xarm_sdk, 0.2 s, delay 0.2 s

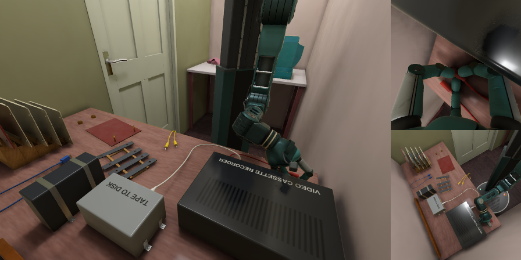R 436 -89 6, 38 34 -86, -65 -56 -50, 11, tips 0 -11 133, 12 7 135, -14 8 135. Base. Camera 716 -497 438, -82 25 -52, 29 96 1
arm.set_servo_cartesian([436.4, -89.0, 5.5, -149.7, 0.4, -49.0])
arm.set_gripper_position(64)
arm.move_thumb(0.0, -11.2, 133.3)
arm.move_index(12.3, 7.1, 134.8)
arm.move_middle(-14.0, 8.1, 135.0)
base.move(0.0, 0.0, 0.0)

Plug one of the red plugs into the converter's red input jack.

arm.set_servo_cartesian([416.3, -93.6, 68.6, -141.7, 4.9, -61.7])
arm.set_gripper_position(0)
arm.move_thumb(0.0, -8.2, 131.3)
arm.move_index(4.3, 2.1, 128.8)
arm.move_middle(-3.9, 3.1, 128.2)
base.move(-0.3, 0.0, 0.0)
